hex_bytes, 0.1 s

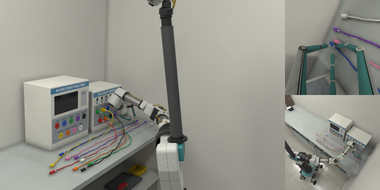R -32 721 2242, 46 62 64, -36 79 -50, 38, tips 0 -25 200, 22 13 200, -22 13 200. Base. Camera 1660, 1 23 97, 100 -6 0

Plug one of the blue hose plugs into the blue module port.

8067E981D800800800C93800800800800800800800800800800800800
